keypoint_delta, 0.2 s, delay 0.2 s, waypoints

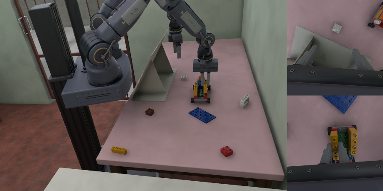R 226 574 1037, 0 100 0, -97 0 24, 14. L 125 505 1305, 0 100 0, 9 0 -100, 86. Base. Camera 1417, -7 50 86, 99 14 0

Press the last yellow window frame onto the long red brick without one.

R499508498487500504515500497 L500500499499500501501499501 B500500500
